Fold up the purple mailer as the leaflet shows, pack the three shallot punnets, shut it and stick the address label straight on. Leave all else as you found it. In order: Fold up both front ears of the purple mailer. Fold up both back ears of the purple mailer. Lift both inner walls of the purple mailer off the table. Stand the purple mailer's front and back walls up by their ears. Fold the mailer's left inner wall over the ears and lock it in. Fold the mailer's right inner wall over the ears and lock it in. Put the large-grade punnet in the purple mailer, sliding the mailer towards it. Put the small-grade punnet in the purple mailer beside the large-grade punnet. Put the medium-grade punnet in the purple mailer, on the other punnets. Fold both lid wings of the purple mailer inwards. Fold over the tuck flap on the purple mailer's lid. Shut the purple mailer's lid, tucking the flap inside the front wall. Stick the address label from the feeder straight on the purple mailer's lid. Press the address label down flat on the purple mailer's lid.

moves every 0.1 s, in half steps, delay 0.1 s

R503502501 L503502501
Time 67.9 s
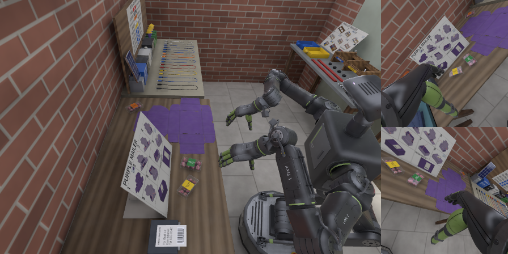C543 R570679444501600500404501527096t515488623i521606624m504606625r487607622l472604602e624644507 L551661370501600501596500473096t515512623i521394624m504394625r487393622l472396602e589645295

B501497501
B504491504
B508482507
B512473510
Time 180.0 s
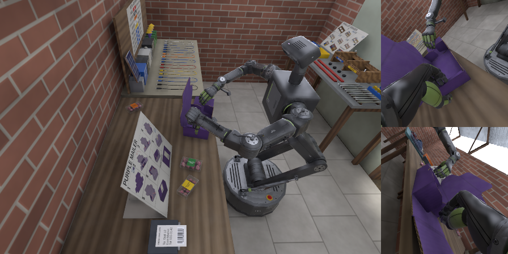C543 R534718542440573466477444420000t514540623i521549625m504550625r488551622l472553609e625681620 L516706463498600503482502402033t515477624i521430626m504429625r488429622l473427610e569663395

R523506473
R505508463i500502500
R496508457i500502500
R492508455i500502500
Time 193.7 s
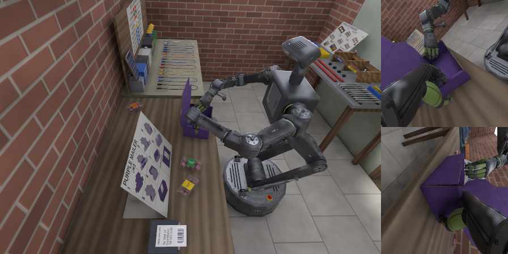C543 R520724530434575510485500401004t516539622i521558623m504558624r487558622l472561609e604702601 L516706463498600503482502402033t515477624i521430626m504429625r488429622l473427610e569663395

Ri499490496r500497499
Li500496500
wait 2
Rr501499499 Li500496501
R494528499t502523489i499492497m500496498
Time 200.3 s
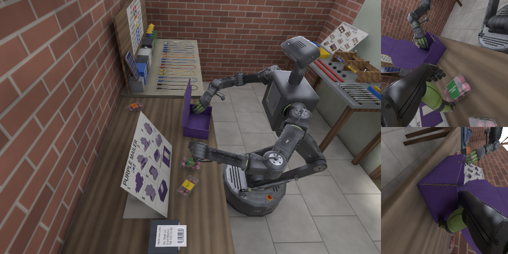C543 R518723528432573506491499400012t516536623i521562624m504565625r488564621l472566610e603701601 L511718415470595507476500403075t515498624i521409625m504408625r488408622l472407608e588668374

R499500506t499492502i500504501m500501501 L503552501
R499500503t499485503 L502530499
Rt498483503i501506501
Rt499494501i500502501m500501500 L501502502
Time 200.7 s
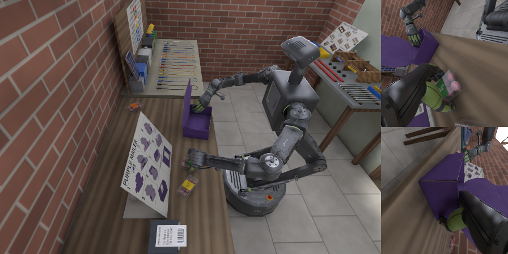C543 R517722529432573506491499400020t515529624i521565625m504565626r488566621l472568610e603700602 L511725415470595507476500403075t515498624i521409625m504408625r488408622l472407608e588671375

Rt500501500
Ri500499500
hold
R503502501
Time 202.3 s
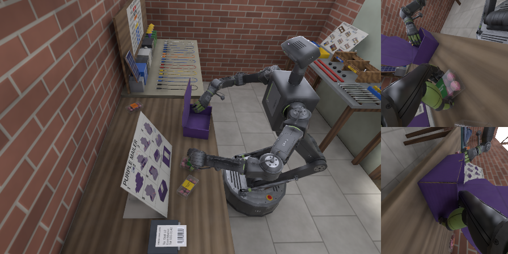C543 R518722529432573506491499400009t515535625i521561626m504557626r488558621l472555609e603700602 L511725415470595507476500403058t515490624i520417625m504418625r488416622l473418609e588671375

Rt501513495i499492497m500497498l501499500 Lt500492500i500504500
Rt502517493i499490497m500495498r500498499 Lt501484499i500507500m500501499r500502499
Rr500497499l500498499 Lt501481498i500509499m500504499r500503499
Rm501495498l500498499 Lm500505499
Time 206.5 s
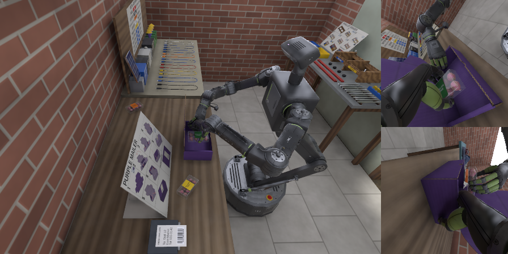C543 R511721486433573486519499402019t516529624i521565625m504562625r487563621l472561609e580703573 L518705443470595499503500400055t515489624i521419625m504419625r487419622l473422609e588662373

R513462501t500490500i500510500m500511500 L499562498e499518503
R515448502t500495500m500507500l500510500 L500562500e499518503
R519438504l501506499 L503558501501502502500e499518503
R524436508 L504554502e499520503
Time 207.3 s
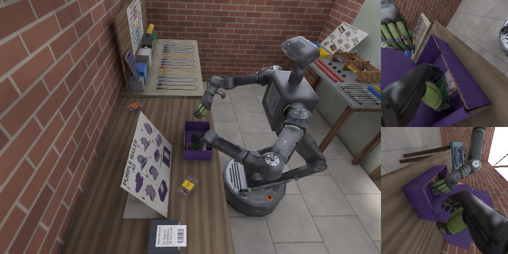C543 R520695495434575493507497400035t515521624i521572625m504572625r487572621l473574609e577694579 L518724443469595500502500400055t515489624i521419625m504419625r487419622l473422609e588669374

R519468540498516497500
hold
L500502500
hold
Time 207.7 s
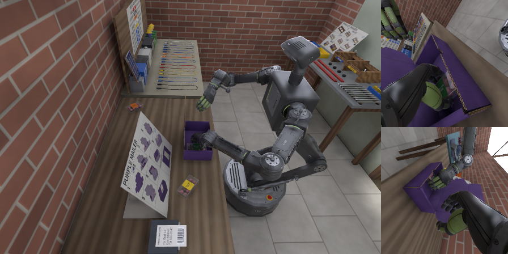C543 R521692499435575496502496400035t515521624i521572625m504572625r487572621l473574609e578692583 L518725443469595500502500400055t515489624i521419625m504419625r487419622l473422609e588669374

R502500506499502498500t500494500i500506500m500506500r500507500l500506500 Lt499486499i500507500m500504500r500502500
R503498538498514497500t500482500i500518500m500517500r500515501l500514500 Lt500495500i500503500m500501500r500501500
R503498572496526493500t500472500i500528500m500523501r500526501l500522496 Lt500501500i500499500m500499500r500499500l500499500
R505496585495532492500t500475499i500526499m500526500r500522500l500519495 Lt500503500i500497500m500497500r500497500l500496500
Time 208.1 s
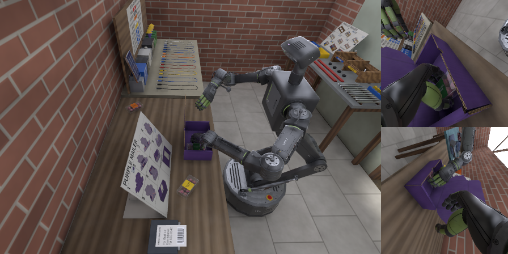C543 R522692509437578503489494401080t515499625i521596626m504592626r487593623l473593608e581692588 L518724443469595500502500400058t515491625i521418625m504418625r487418622l472422609e588669374

R506496587496534491500t500483497m500519499r500515499l500512495 L503500501t500505500i500495500m500495500r500495500l500494500
R506496587496534491500t500493498r500510499l499508496 L502488499t500505500i500494500m500494500r500493500l501490500
R505496585496534491500 L500468500t500503500i500496500m500496500
R503496586496534491500m500501500 L500438500l500497500
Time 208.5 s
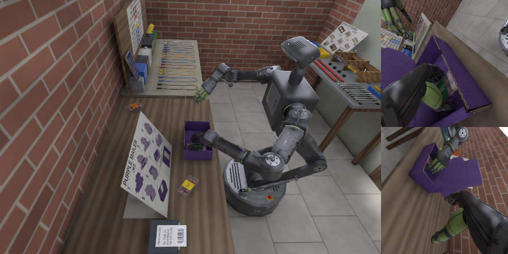C543 R523691526444582514466493406096t515488623i521605624m504606625r487606622l472603603e589690598 L518721443469595500502500400068t515495625i521412625m504412625r487412622l473411609e589668374

R504496588496534491500 L502416496500498500500l500499500
R504496588496534491500 L504418488499494498500
R503496586496532491500 L504432476499490498500l500498500
R503496586496532491500 L506452458501482497500
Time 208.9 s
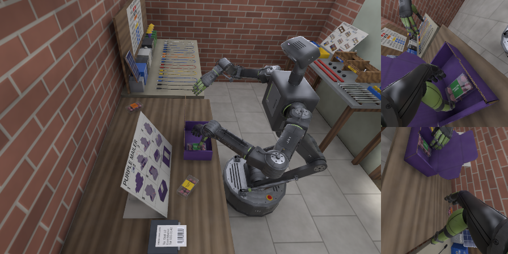C543 R524690546455586524443493418096t515488623i521605624m504607625r487607622l472604602e597687606 L518704441470595498507500400069t515495625i521412625m504412625r487411622l473410609e590662372

R503496586496534491500 L510472441502474496500e539480472
R503496586496534491500 L511488429502470496500e549482469
R503496586496534491500 L511498421502466496500
R503496586496534491500 L512502419502466496500
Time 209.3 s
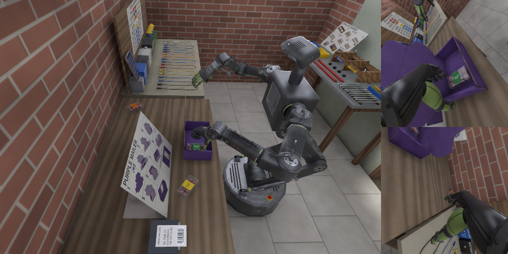C543 R525688568471590532421496439096t515488623i521605624m504607625r487607622l472604602e604683612 L521700423474596493532502405069t515495625i521412625m504412625r487411622l473411609e601659365

R502496589496534491500 L512502419501466494500
R502496589496534491500 L506502420501466494500
R502498582497530492500 L496504424502466496500
R501498549498518497500 L485506424504464495500
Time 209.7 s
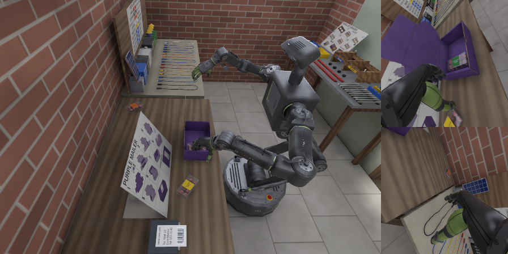C543 R526687587484593535409500459096t515488623i521605624m504607625r487607622l472604602e610679616 L521700405480597489556502417069t515495625i521412625m504412625r487411622l473411609e611659361

R501500516 L474506426501464494500
R501502502502502499500 L463508431501466494500
L452508433502466496500
L448508434502466496500
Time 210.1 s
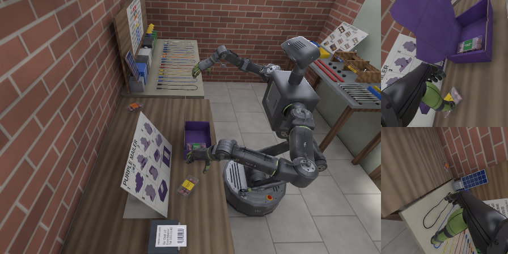C543 R526687587486593535408500461096t515488623i521605624m504607625r487607622l472604602e610678616 L513701389488598487576501435069t515495625i521412625m504412625r487411622l473411609e609659362

L451508439501468497500
L472506463499480498500
hold
L500500500
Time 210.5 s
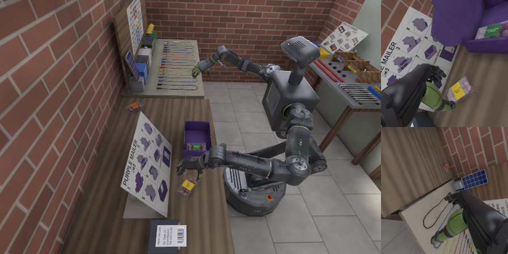C543 R526687587486593535408501461096t515488623i521605624m504607625r487607622l472604602e610678616 L508702382491599486583500445069t515495625i521412625m504412625r487411622l473411609e605660363

hold
L501506502t500503500i500497500m500496500r500497500l499495498
L501538502500498500500e503500498
L501572502500496500500
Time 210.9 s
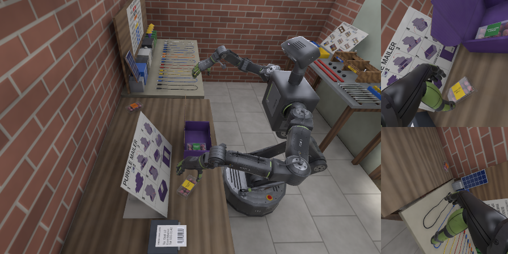C543 R526687587485593535408500461096t515488623i521605624m504607625r487607622l472604602e610678616 L508706382491599485584500445073t515497625i521409625m504409625r487409622l473410609e605660363

L501578502i500499500
L501574502501498502500
L501564502
L501552502
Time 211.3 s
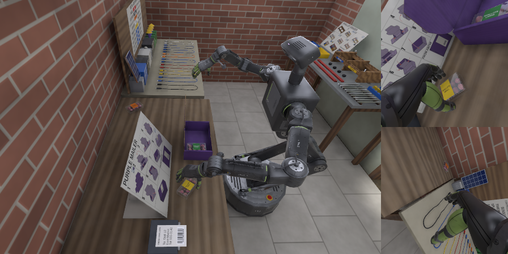C543 R526687587486593535408501461096t515488623i521605624m504607625r487607622l472604602e610678616 L508721383491599486585500447075t515498625i521408625m504408625r487408622l473410609e605664364

L501530502
hold
L503502501
L502502499
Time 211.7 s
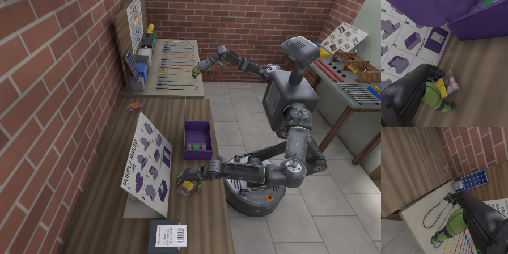C543 R526687587486593535408501461096t515488623i521605624m504607625r487607622l472604602e610678616 L508725383490598485585500447075t515498625i521408625m504408625r487408622l473410609e604665364

Lt500496500i500505500m500505500r500505500l500505500
hold
Lt500496500i500505500m500505500r500505500
Lt500496500i500505500m500505500r500505500l499505500
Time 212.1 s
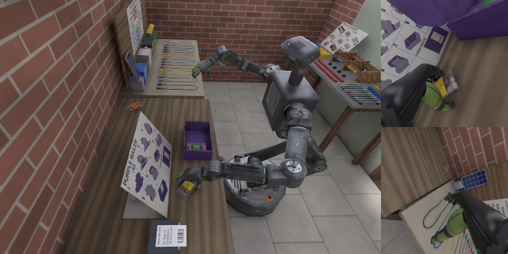C543 R526687587486593535408501461096t515488623i521605624m504607625r487607622l472604602e610678616 L508725383490598485585500447066t515494625i521414625m504413625r487414622l473415609e604665364

Lt500496500i500505500m500505500r500505500l499506500
Lt500496500i500505500m500505500r500505500l500506500
Lt500496500i500505500m500505500r500505500l500506500
Lt500501500i500505500m500505500r500505500l500506500
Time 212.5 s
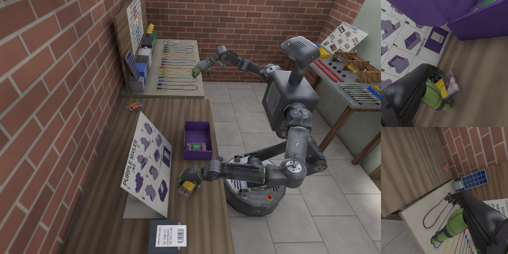C543 R526687587486593535408501461096t515488623i521605624m504607625r487607622l472604602e610678616 L508725383490598485585500447058t515491625i521419625m504418625r487419622l472422609e604665364

Li500499500m500502500r500505500l500502500
Lt500492500i500502500l500498500
Lt500483499i500505499r500501500
Lt501480498i500509499m500503499r500503499l500499500
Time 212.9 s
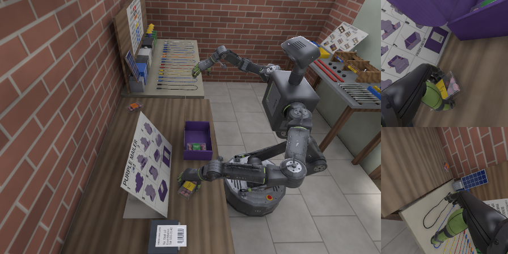C543 R526687587486593535408501461096t515488623i521605624m504607625r487607622l472604602e610678616 L508725383491598485585500447056t515491625i521420625m504420625r487421622l472422609e604665364

Lm500505499
Lt500482498i500511499m500507499r501504499l500502500
hold
hold
L500456500t499481498l500502500
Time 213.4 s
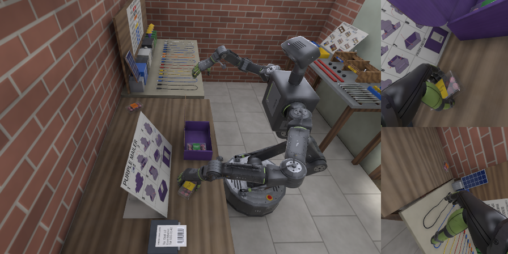C543 R526687587486593535408501461096t515488623i521605624m504607625r487607622l472604602e610678616 L508725383490598485585500447055t516490624i521420625m504421625r488421621l472423609e604665364

L500412500
L503396501
L504402502499502498500e501470497
L509420518499506498500
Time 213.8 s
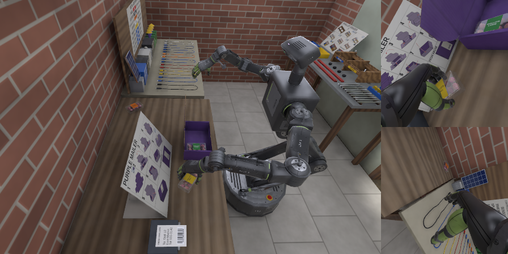C543 R526687587486593535408501461096t515488623i521605624m504607625r487607622l472604602e610678616 L508702383490598486584500446055t516491624i521421625m504421625r488421621l472424609e605659363

L518440539500514500500
L530468562500522500500
L537488581500530500500
L542500592500534500500
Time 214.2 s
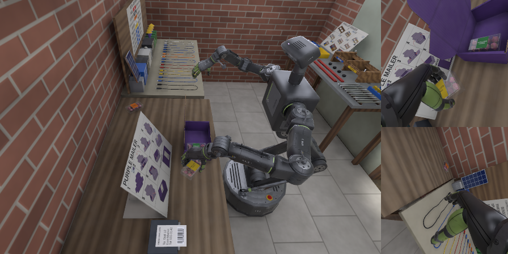C543 R526687587486593535408501461096t515488623i521605624m504607625r487607622l472604602e610678616 L513696396488598487575500434055t516491624i521421625m504421625r488421621l472424609e606658363

L542502594500534500500
L536502593502534499500
Re501500502 L527502594502534499500t498481498l501500500e473494513
L515504597500534500500
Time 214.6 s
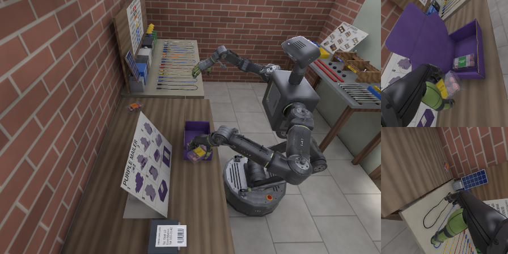C543 R526687587485593535408501461096t515488623i521605624m504607625r487607622l472604602e610678617 L521696420485598491552500415055t516491624i521421625m504421625r488421621l472424609e604658364

L506504598500534500500
L496504598502534499500
L490504599502534499500
L487504599500534500500e430500550
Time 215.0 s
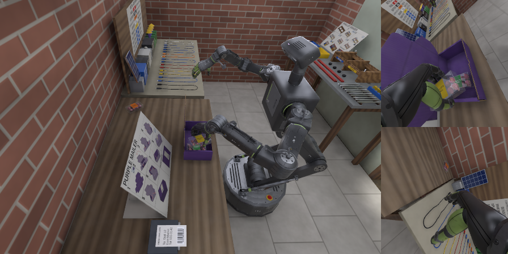C543 R526687587486593535408501461096t515488623i521605624m504607625r487607622l472604602e610678617 L520696439484598495531500405055t515491624i521421625m504421625r488421621l473423609e590658372

Re499506498 L489506597500534500500e433496555
L490512587500530500500
L491522575500526500500
L492538555501520502500
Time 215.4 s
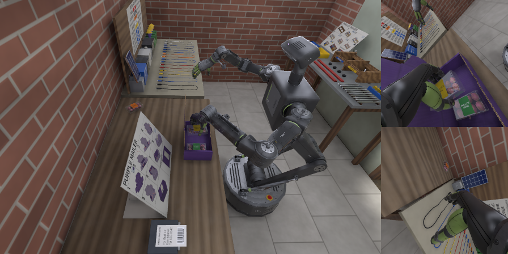C543 R526687588486593535408501461096t515488623i521605624m504607625r487607622l472604602e610679616 L517700461483599499506500400055t515491624i521421625m504421625r488421621l473423609e577659384

L497556535503512501500
L499568517
L500574504
L503570501e501524502
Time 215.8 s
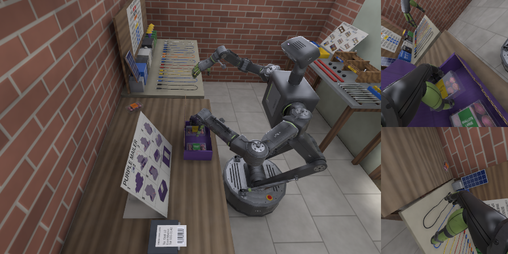C543 R526687587486593535408501461096t515488623i521605624m504607625r487607622l472604602e610679616 L516713464483599500503500400055t515491624i521421625m504421625r488421621l473423609e575666387

L502558499
L502544499
L502534499500502500500
L502520499
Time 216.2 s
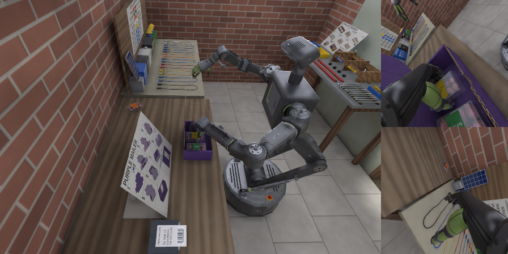C543 R526687587486593535408501461096t515488623i521605624m504607625r487607622l472604602e610679616 L516724464483599500502500400055t515491624i521421625m504421625r488421621l473423609e575670388

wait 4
Lt500490500i500505500m500503500r500502500l500501500
Lt501500500i500501500m500501500r500501500l500500501
Lt500502500i500498500m500498500r500498500l500498500
Lt500503500i500496500m500495500r500495500l500495500
Lt499505500i500491500m500490500r500490500l500488500
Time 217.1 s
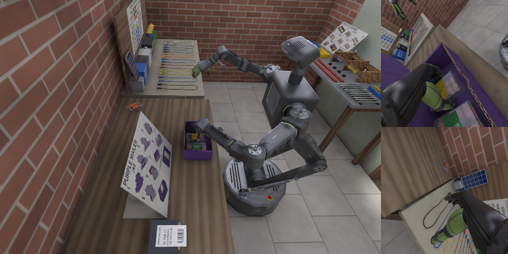C543 R526687587486593535408501461096t515488623i521605624m504607625r487607622l472604602e610679616 L516724464483599500502500400059t516493625i521419625m504419626r488420622l473422609e575671388

Lm500493500r500492500l500489500
Lt500502500i500496500
Lt500499500l500498499
hold
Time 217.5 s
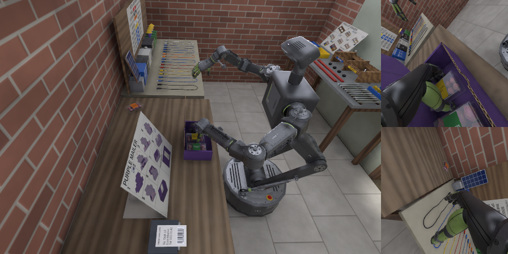C543 R526687587486593535408501461096t515488623i521605624m504607625r487607622l472604602e610679616 L516724464483599500502500400070t515497625i521412626m504412626r487411622l472410609e575671388

hold
L502492499t500499500
L503476501t500499500
L504450502
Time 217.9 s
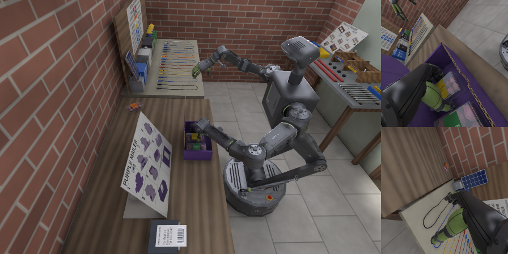C543 R526687587486593535408501461096t515488623i521605624m504607625r487607622l472604602e610679616 L517723464483599500502500400069t515496625i521412626m504412626r487411622l473413610e575670388

L504422502
L512412497e502456492
L527416490e513456480
L546432482498498501500e526464467
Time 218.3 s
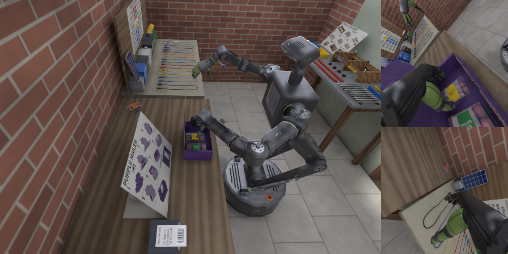C543 R526687587486593535408501461096t515488623i521605624m504607625r487607622l472604602e610679616 L518706464483599500502501400069t515495625i521412626m504412626r487411622l473413610e576661385

L564450471e540474455
L578462462500496500500e555482445
L587470458502494499500e564484445
L571482466
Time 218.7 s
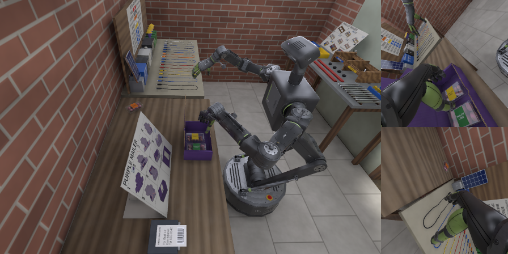C543 R526687587486593535408501461096t515488623i521605624m504607625r487607622l472604602e610679616 L533694458482598499505500400069t515495625i521412626m504412626r487411622l473413610e588657374

L535494485
L508500497499500498500
hold
hold
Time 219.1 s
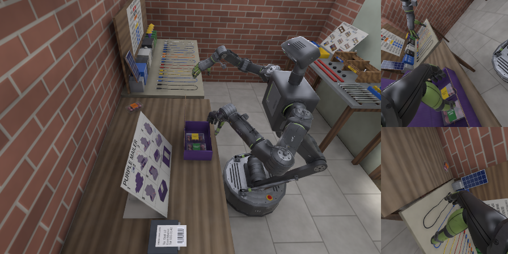C543 R526687587486593535408501461096t515488623i521605624m504607625r487607622l472604602e610679616 L540692455482598499506500400069t515495625i521412626m504412626r487411622l473413610e591656371

B503499504
B510497515
B520494531
B530492546
